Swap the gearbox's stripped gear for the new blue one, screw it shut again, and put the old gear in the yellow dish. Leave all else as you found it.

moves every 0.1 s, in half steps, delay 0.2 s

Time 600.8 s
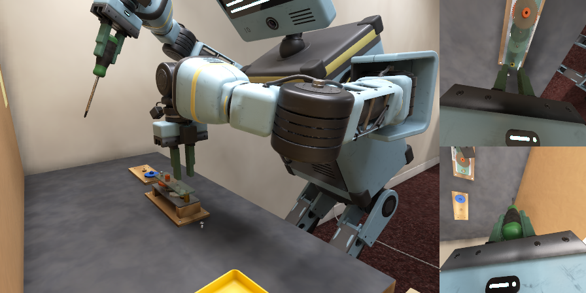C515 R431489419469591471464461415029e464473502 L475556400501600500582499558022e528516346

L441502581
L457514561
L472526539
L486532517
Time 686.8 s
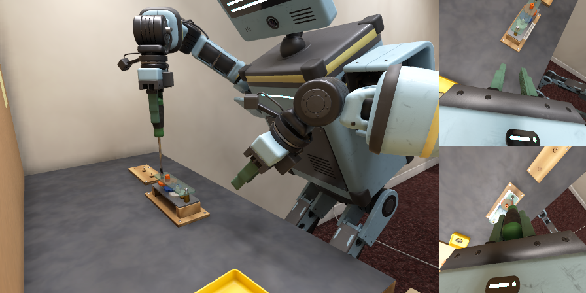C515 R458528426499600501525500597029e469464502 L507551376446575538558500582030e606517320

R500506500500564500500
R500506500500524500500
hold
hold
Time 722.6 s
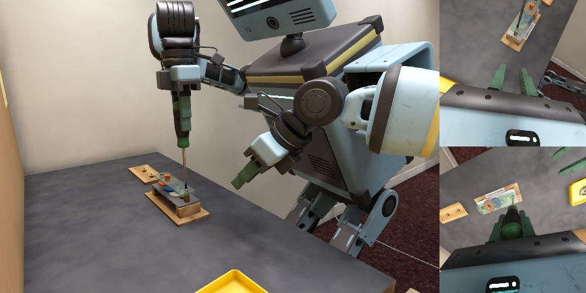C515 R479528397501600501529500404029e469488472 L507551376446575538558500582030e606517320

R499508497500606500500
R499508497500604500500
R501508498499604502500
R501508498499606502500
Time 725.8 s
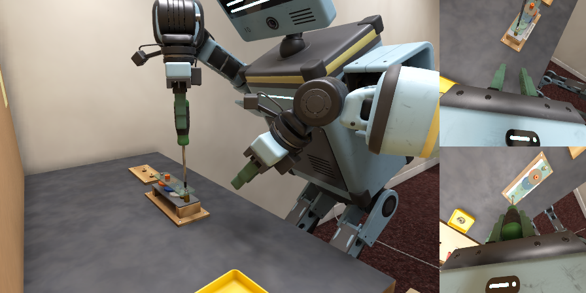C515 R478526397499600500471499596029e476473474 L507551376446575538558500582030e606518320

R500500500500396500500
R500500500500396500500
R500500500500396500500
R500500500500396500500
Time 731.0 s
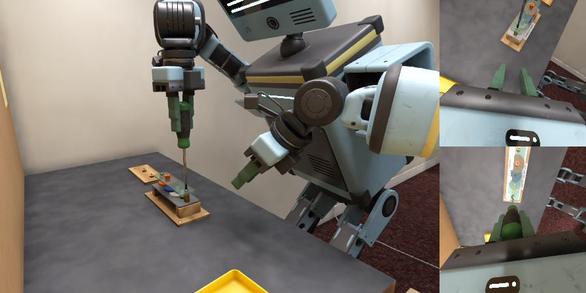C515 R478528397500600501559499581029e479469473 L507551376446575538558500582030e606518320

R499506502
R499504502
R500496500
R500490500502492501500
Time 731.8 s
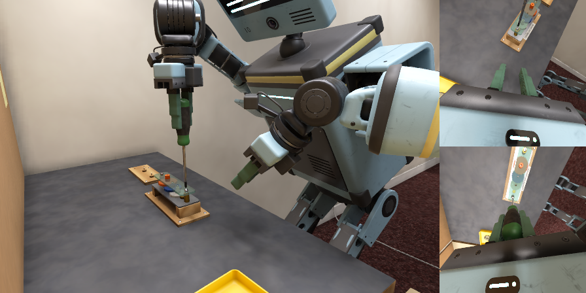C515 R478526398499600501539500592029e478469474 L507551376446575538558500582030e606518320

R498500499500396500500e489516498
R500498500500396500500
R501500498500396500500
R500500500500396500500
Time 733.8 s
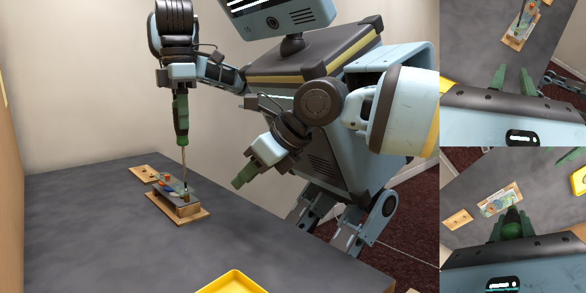C515 R478527397501600500552500415029e469490472 L507551376446575538558500582030e606517320

R503500499502440501500
R500500500500480500500
R500500500500496500500
hold
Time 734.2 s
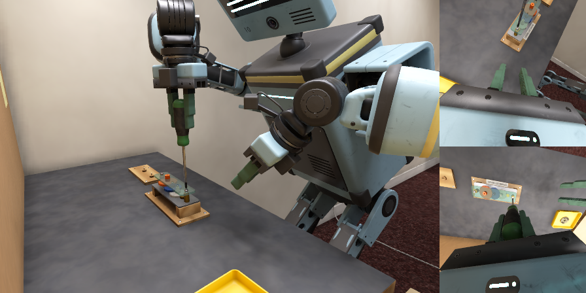C515 R479527397500600501585500447029e469491471 L507551376446575538558500582030e606517320

hold
R500508500
R498516499500508500500
R498512499500542500500e498498506
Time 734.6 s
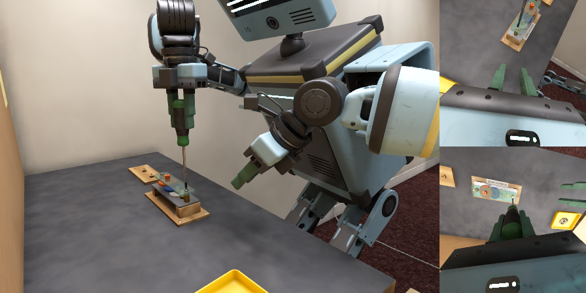C515 R479527397500600501585500448029e469491471 L507551376446575538558500582030e606517320

R498508499500580500500e501490503
R498508499500598500500e499492504
R498508499500598500500e501490503
R498508499500580500500e499494504
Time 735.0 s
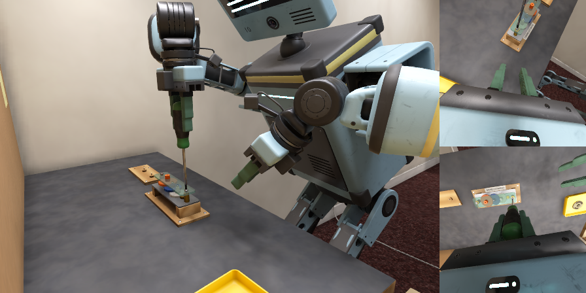C515 R478528397501600500549500413029e469490472 L507551376445574538558500582030e606517320

R500508500499562502500
R500508500499552502500
R498508499500550500500
R498508499500552500500
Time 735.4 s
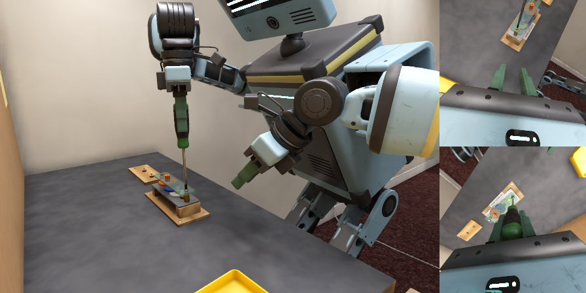C515 R479528397501600500505500400029e469488472 L507551376445574538558500582030e606517320

R498508499500552500500
R498508499500550500500
R498508499500550500500
R499508497502552501500
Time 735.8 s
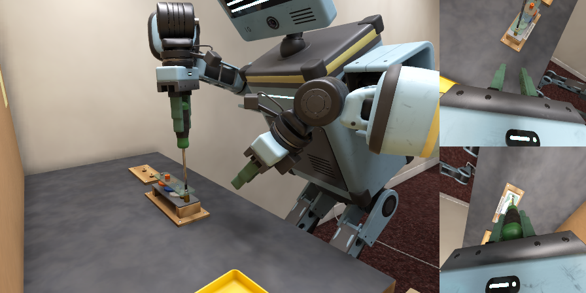C515 R478528397501600499463500407029e469487473 L507551376445575538558500582030e606517320

R499508497502552501500
R500508500499552502500
R500508500499550502500
R498508499500538500500
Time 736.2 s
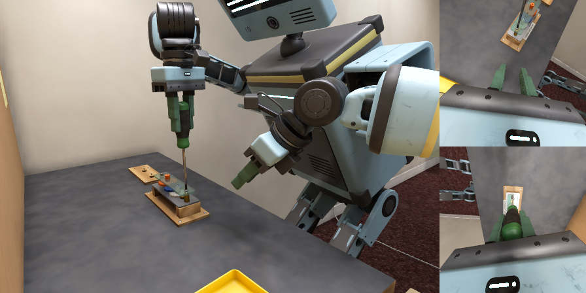C515 R479528397501600500435500424029e470486473 L507551376445575538558500582030e606517320

R498508499500526500500
R497508501500522500500
R500500500500498500500
hold
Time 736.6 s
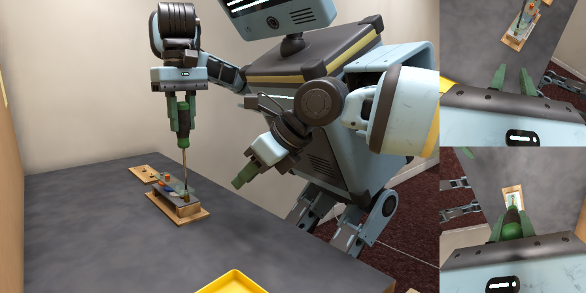C515 R479528397500600499417500444029e470485473 L507551376445575538558500582030e606517320

hold
hold
hold
R500494500 L494496501503494495526
R500486500 L488490499507488490500
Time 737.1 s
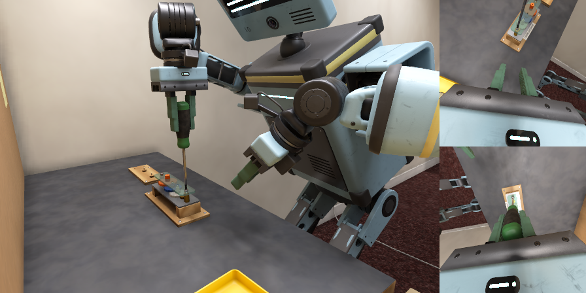C515 R479528397500600499420500440029e470485473 L507551376446575538558500582030e606517320

R497484501498508499500 L481484500507482486500
R497486508494516498500 L478482500510476481500
R499482512491524499500 L474482502512474479500
R498478513489530498500 L474480502512474479500
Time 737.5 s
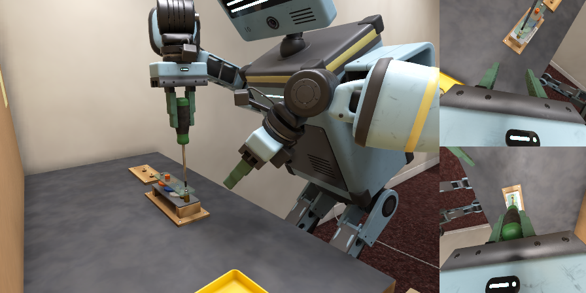C515 R478525398501600497416499445029e469484475 L504548376449578536546489588056e598518319

R498476513488534497500 L477478502512472479500
R497478512489534495500 L477480502513472480500
R496480509489534495500 L474480502513474480500
R497482508489534495500 L476480501512474479500
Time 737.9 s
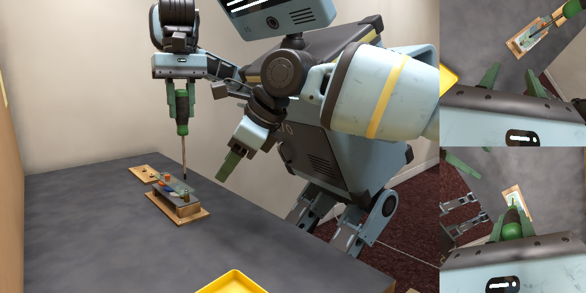C515 R478521400501599489407497464029e467482480 L499544376454582534526476593056e589519318

R496486507487534494500 L476480501512474479500
R494490506487534494500 L474478502512474479500
R492492502488534492500 L476478503512474479500
R488494499488532489500 L476480503512474479500
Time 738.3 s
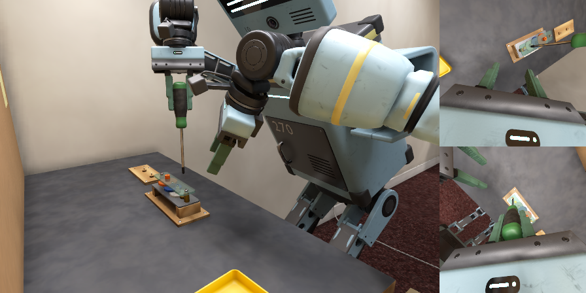C515 R477517402501598479400500494029e464480488 L493539377462586534500463593056e576517320

R488498497488532489500 L476480503512472479500e461482508
R489502495488532489500e494498520 L474478502512472479500e463478509
R490502493488534489500 L476476501510472481500
R490502493488534489500 L476478501509472479500
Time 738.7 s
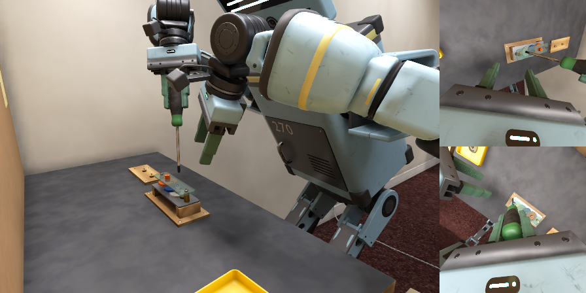C515 R475517402502595470402508518029e462481493 L487534377469588535474457586056e567513322

R490504493488532489500 L476480503507472478500
R489502491489532488500 L474480502506472480500
R492502490489532488500 L476478501505470482500
R491504492487532487500 L476478501503470481500
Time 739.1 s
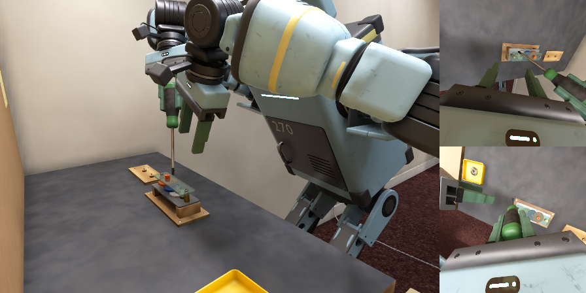C515 R472517400501592461411519541029e461481496 L482529378476591534449458575056e558509325

R490506493487530487500 L477478502502470479500
R488506492488530485500 L474478502500470481500
R487504491488530482500 L476478501502470482500
R489504491488530482500 L477480502503470481500
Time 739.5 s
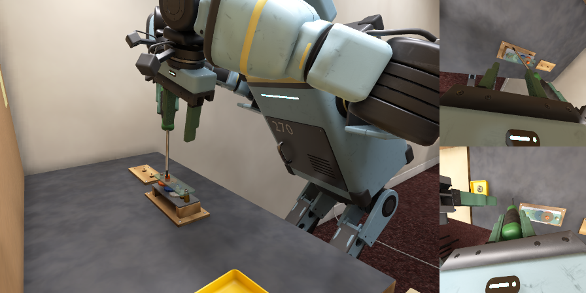C515 R471518398500588453424531557029e460483499 L477525378481593532430465562056e552505328

R489506491488530482500 L477478502503470481500
R489506491488528482500 L474478502503470481500
R490508493486528481500 L474478502502470479500
R491508492486528481500 L476478503502470479500
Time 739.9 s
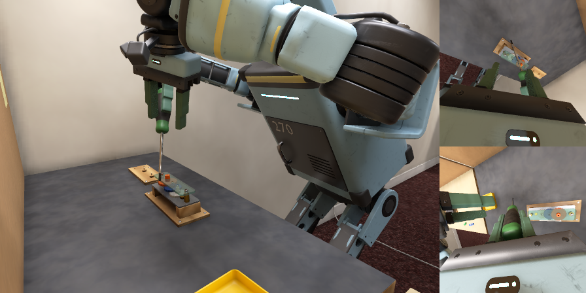C515 R468520396501583445444546569029e459485502 L472520378488594531413475543056e544500333

R489508491487528480500e497504512 L476478503502470482500
R489508491487526480500e498502511 L476480503502472482500
R491506489487526480500e495512511 L478486505502472482500
R494508491487528480500 L480496508502474482500e478474529
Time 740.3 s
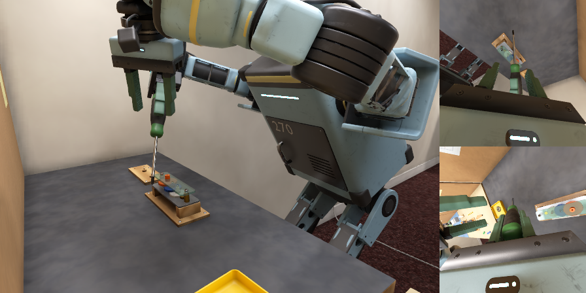C515 R466521394500578437468560573029e457487505 L467515379496595531403489521056e537495340

R493506488489526481500 L486510510501482488500e492480516
R497506491489524483500 L494520508501492496500e495498504
R498504492492518487500 L498518506501498498500
R499504494494512491500 L499510502
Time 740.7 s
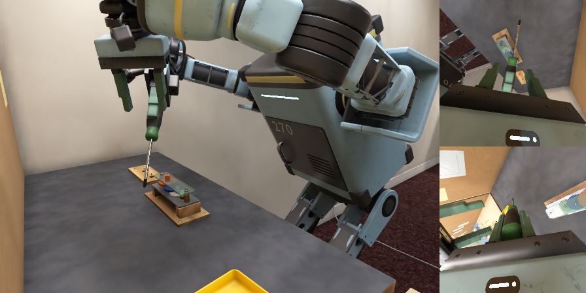C515 R464523392498572430492570571029e456490506 L463515381501595531400500505056e532490346

R498504499496506495500
R498500499
hold
R503500499500502500500
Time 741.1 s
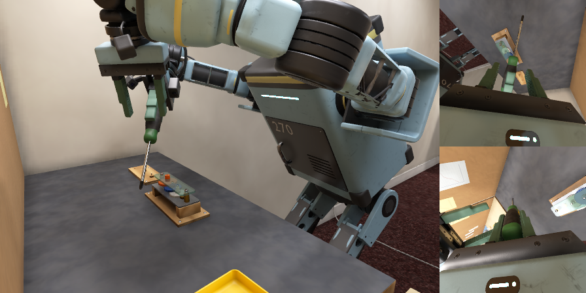C515 R464524391496569428502573569029e456491507 L463517381502595532400500504056e532492345

hold
hold
hold
L503520507
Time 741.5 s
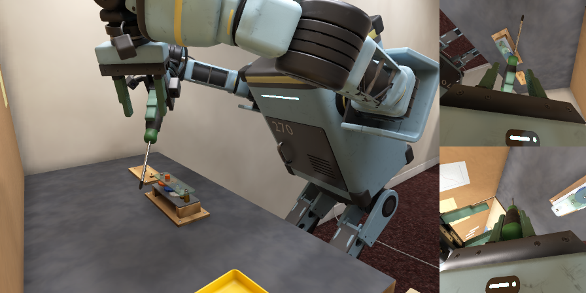C515 R464524391496569428503573569029e456491507 L463517381501595532400500504056e532492345

L503538514
L502548516
L500548514
L500544514
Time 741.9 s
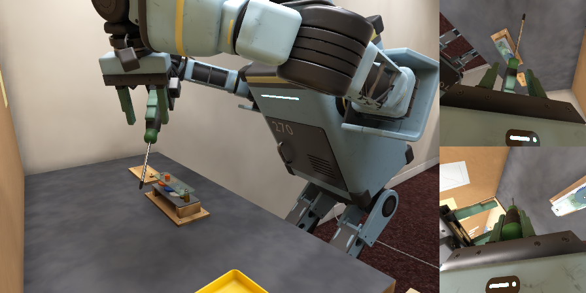C515 R464524391496569428503572569029e456491507 L463524384501595532400500504056e533495344

L501536513
L500520507
hold
L500500500
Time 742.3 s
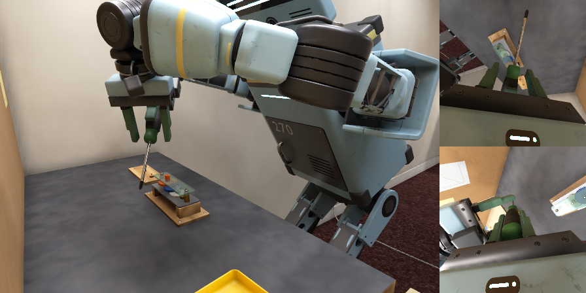C515 R464524391496569428503572569029e456491507 L463532386501595532400500504056e532499343

hold
L500500500500500500460
L500500500500500500460
L500500500500500500460
L500500500500500500464
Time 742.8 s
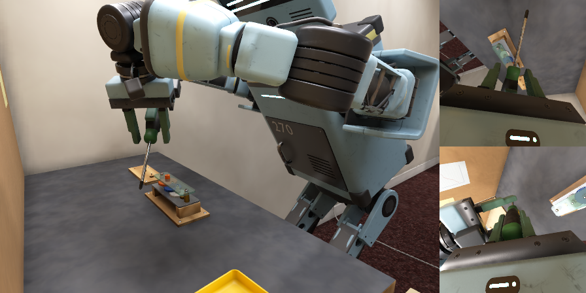C515 R464524391496569428503572569029e456491507 L463532386501595532400500504036e533499343

hold
hold
R497498501500500500500
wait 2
R498500499500500500517
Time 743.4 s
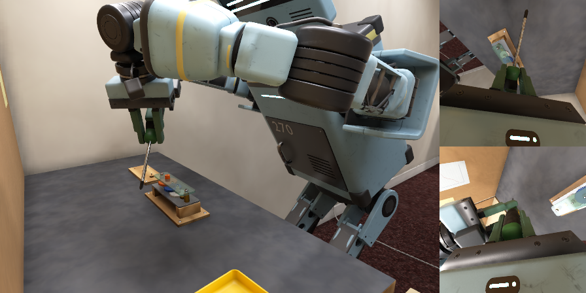C515 R464524391496569428503572569029e456491507 L463532386501595532400500504026e532499343

hold
hold
hold
R501496503
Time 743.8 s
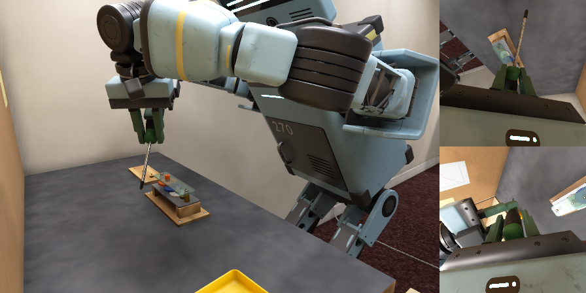C515 R464524391496569428503572569045e456491507 L463532386502595532400500504026e532499343

R502482518
R503466535
R502452552
R502444562 L502500501
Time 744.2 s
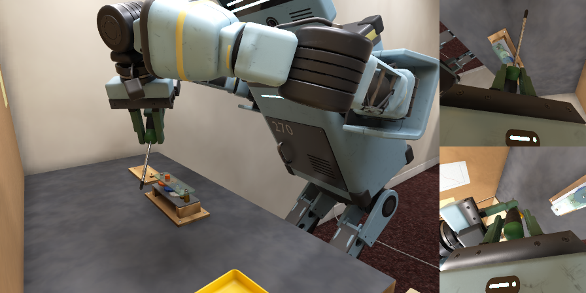C515 R464521393496569428503572569046e456489510 L463532386501595532400500504026e533499343

R502450552 L507502500501506503500
R503466535e507482533 L514506497498516506500
R502484516 L522510495498524511500
R499494504 L528512494498530513500
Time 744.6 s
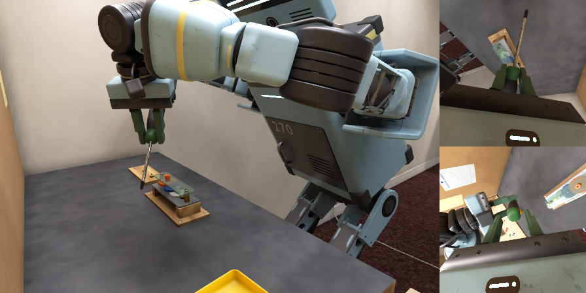C515 R465510405496569428503573569046e457485520 L464532386501595532400499508026e534500342

L529514495498532513500
L529512495498534513500
L529512495498534513500
L531514497498534513500
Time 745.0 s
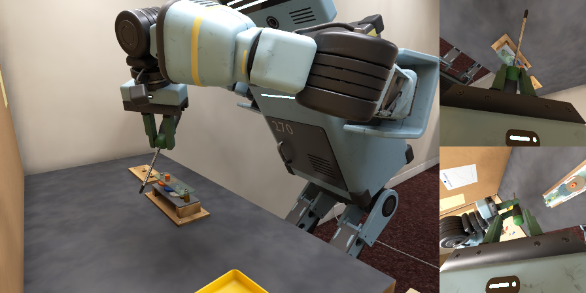C515 R465509406496569428503572569046e458485521 L469535385499595530404490527026e538502338

L531514497498534513500
L529512495498532513500
L529512495497534515500
L531514497497534515500
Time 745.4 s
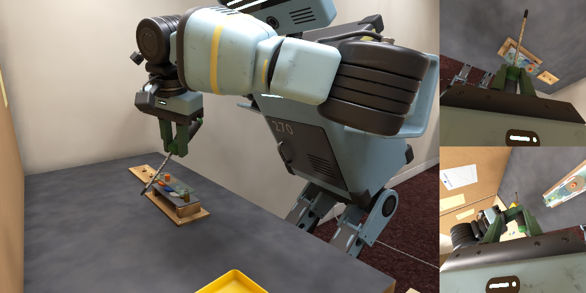C515 R465509406496569428503572569046e458485521 L476538385496596529416481551026e544505333

L531514497498532513500
L529514495498534513500
L529514495498534513500
L529512495498534513500
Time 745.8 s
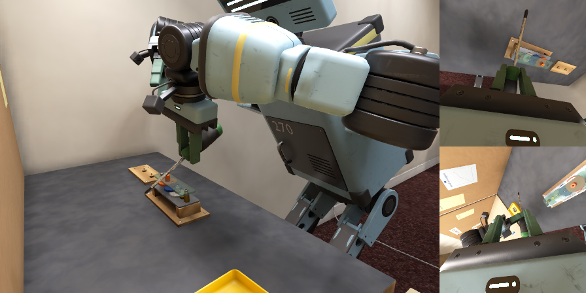C515 R465509406496569428503572569046e458485521 L484541384493596529437473573026e552509328

L531512497498534513500
L531512497498534513500e534508484
L528514497496532514500e533504486
L528514497496532514500
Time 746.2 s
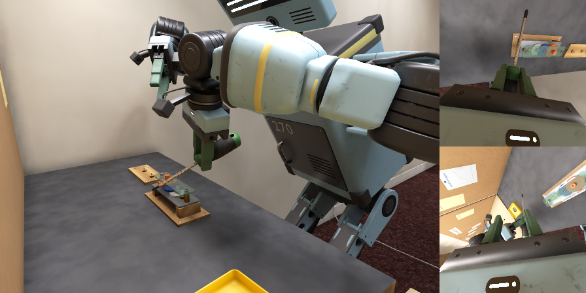C515 R465509406496569428503572569046e458485521 L490544383490595529462469587026e559511324

L531512497496534514500
L532514495494534513500
L529514495494532513500
L529514495494534513500
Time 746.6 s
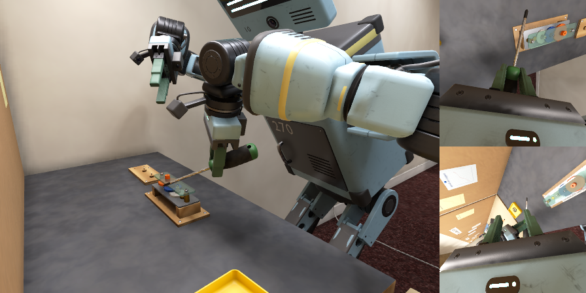C515 R465509406496569428503572569046e458485521 L497547382487595529489470595026e566513322

L529512495494534513500
L531512497494532513500
L531512497494532513500
L529514495494534513500
